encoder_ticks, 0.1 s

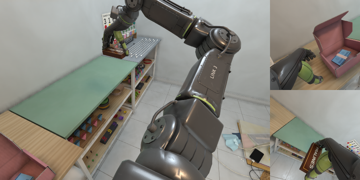R joints 38 111 -16 94 105 -73 3, 368 -556 386, 3 -6 -100, 99 -11 4, 96, tips 14 -17 121, 21 107 124, 4 105 126, -12 105 122, -28 98 106. L joints 106 66 -125 127 27 -31 93, 465 168 143, 18 -36 -92, -95 19 -26, 73, tips 15 -3 124, 21 -91 125, 4 -91 125, -13 -91 121, -28 -92 108. Torso joints 427. Base. Head -66 37. Camera 56 -81 590, 32 -73 -60, -91 -41 0
2479,3315,1866,3114,3237,1221,2078,96,14,-17,121,21,107,124,4,105,126,-12,105,122,-28,98,106,3254,2795,623,3495,2356,1690,3101,73,15,-3,124,21,-91,125,4,-91,125,-13,-91,121,-28,-92,108,427,0,0,2048,1297,2471

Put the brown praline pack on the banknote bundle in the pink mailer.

2479,3315,1865,3113,3238,1220,2077,92,14,25,124,20,83,129,4,90,126,-12,100,123,-28,98,106,3254,2794,624,3495,2356,1689,3102,73,15,-3,124,21,-91,125,4,-91,125,-13,-91,121,-28,-93,108,427,0,0,2048,1298,2471
